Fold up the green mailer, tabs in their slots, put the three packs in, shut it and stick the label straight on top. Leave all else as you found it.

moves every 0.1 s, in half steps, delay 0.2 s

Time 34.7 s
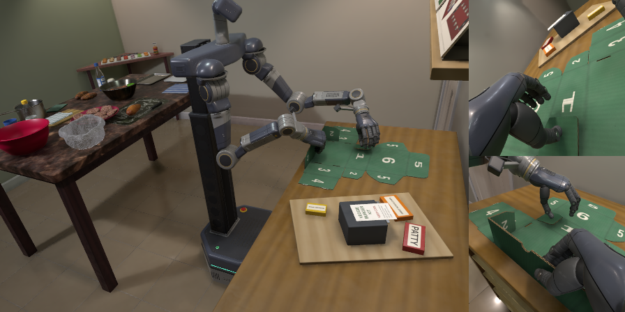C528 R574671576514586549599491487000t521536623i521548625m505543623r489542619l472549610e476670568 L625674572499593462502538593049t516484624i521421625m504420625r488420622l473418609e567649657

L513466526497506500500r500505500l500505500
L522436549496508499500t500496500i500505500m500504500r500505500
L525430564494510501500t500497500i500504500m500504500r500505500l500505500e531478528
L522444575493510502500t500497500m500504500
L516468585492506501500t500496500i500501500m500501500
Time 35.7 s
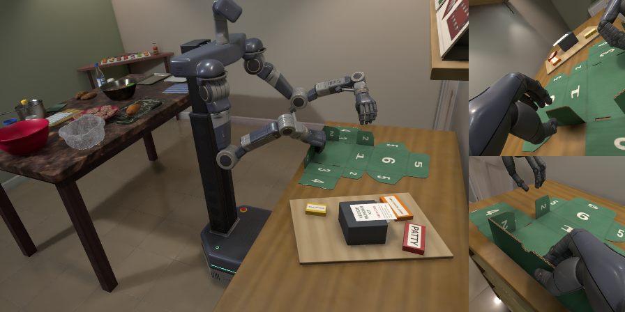C528 R574671576514586549599491487000t521536623i521548625m505543623r489542619l472549610e476670568 L631659604495588453509548587025t516470623i521432624m504429624r488428622l473426609e570649672

R499522502 L503508603490500502500
L502510602490500502500i500498501
L495524589492502501500
R499518502 L487542570494502501500
R496500502 L475562544
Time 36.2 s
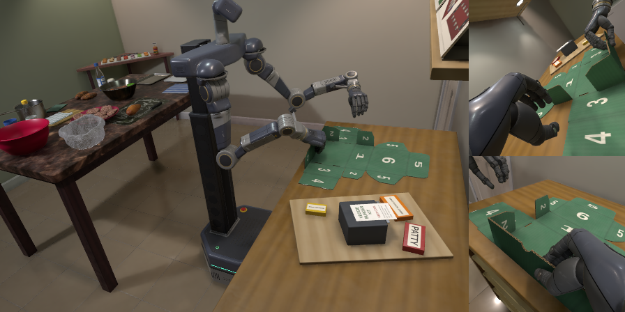C528 R574671576514586549599491487000t521536623i521548625m505543623r489542619l472549610e476670568 L632663634494582444510557582034t514478624i521428625m504429625r488428622l473426609e568651682

R495480503 L467570522
R495460503 L464550496
R493450502 L468520479
R493468499 L473494470500502500500
R496494499 L477478468
